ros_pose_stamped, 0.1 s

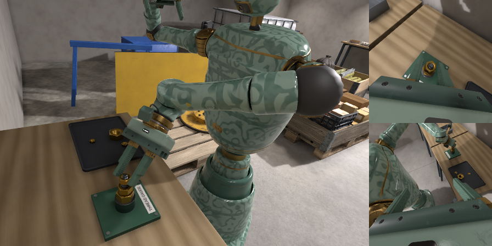R 301 -239 389, 13 77 -62, 98 -20 -4, 110. L 623 204 107, 65 27 -71, 36 -93 -2, 36. Camera 763 568 476, -53 -69 -50, -83 55 13
right_pose: {position: {x: 0.3013, y: -0.2393, z: 0.3887}, orientation: {x: -0.704, y: -0.562, z: -0.324, w: 0.290}}
right_gripper: {position: 0.1100}
left_pose: {position: {x: 0.6232, y: 0.2044, z: 0.1067}, orientation: {x: -0.910, y: -0.164, z: -0.374, w: 0.078}}
left_gripper: {position: 0.0361}

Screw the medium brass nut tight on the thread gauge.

right_pose: {position: {x: 0.3012, y: -0.2396, z: 0.3887}, orientation: {x: -0.704, y: -0.562, z: -0.325, w: 0.290}}
left_pose: {position: {x: 0.6237, y: 0.2043, z: 0.1075}, orientation: {x: -0.914, y: -0.197, z: -0.346, w: 0.077}}
